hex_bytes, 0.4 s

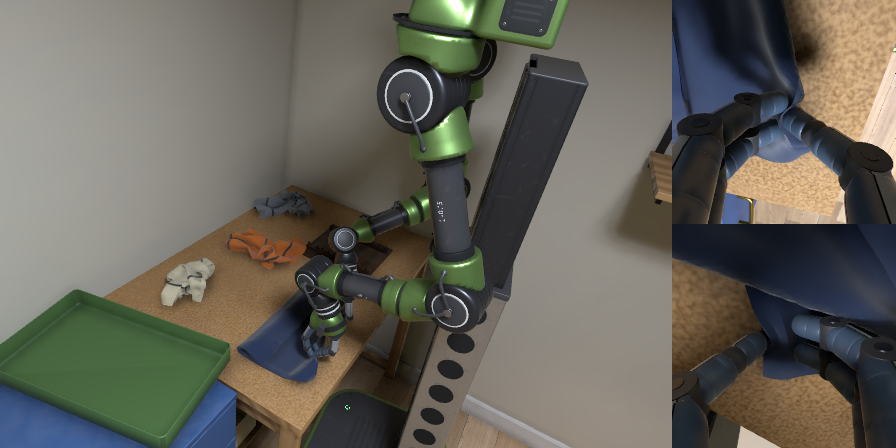R 129 920 988, -2 100 5, -37 -6 93, 18, tips 0 -21 146, 12 14 147, -12 14 147. L 62 882 803, -15 98 9, 86 18 -49, 0, tips 0 7 146, 12 -6 147, -12 -7 147. Base. Camera 939, 7 52 85, 99 -13 0

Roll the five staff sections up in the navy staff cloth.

80080B80D800800800F7B80082B8038007BD8038007BD803800800800800800800FFF800800800800800800800800800800800800
